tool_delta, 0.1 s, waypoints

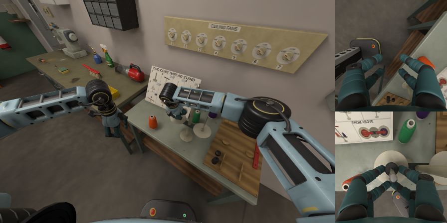R 55 492 428, 22 93 29, 82 -1 -57, 24, tips 19 -19 131, 19 21 131, -19 6 127, -19 -8 127. L -221 444 288, -1 100 0, 8 0 100, 34, tips 19 25 131, 19 -25 131, -19 -25 131, -19 25 131. Base. Camera 672, 0 73 68, 100 0 0

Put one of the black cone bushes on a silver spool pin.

R500500501500500500509t500492500i500507500m500510501r500491501 L499500500500499500501i500500500m500500500r500500500 B500500500
